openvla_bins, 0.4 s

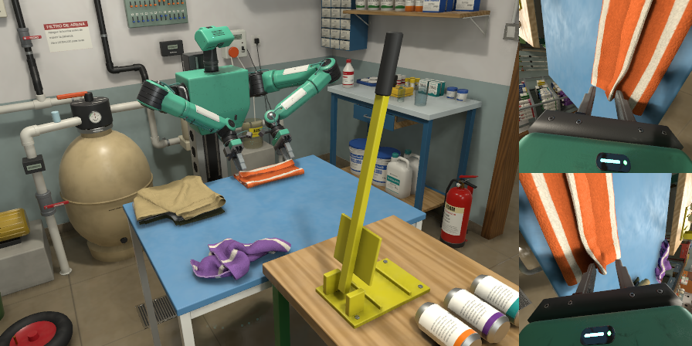R -75 -16 1788, 37 88 -29, 29 -40 -87, 37. L 137 -69 1880, 38 88 -29, -30 41 86, 37. Base. Camera 1586, -5 -91 -41

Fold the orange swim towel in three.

117 101 137 142 124 135 93 116 101 137 142 124 135 93 128 128 128
